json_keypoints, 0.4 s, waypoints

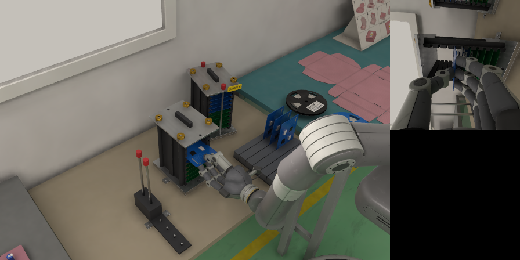R 581 308 915, 100 0 -4, -4 -2 -100, 0, tips 0 -11 175, 30 8 177, 0 8 177, -30 7 177. Base. Camera -54 920 1826, 57 -49 -66, -64 -77 1
{"arm": {"points": [461.1, 308.3, 920.4, 581.4, 308.2, 925.1, 580.5, 307.9, 905.1], "thumb": [0.0, -11.4, 175.1], "index": [30.3, 8.3, 177.1], "middle": [0.0, 7.9, 177.4], "ring": [-30.3, 7.3, 176.9]}, "base": [0.0, 0.0, 0.000]}

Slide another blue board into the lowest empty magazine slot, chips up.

{"arm": {"points": [462.9, 307.9, 920.3, 583.3, 308.0, 925.4, 582.3, 307.7, 904.3], "thumb": [0.0, -14.8, 175.5], "index": [30.3, 11.4, 177.4], "middle": [0.0, 10.9, 177.3], "ring": [-30.3, 10.3, 177.2]}}
